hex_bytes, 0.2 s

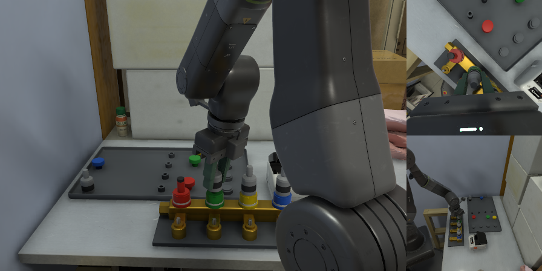R 19 374 651, -14 98 13, 68 0 73, 29. Base. Camera 1228, 0 39 92, 100 1 0

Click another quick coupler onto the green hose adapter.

7F080085F800800800FD6800800800
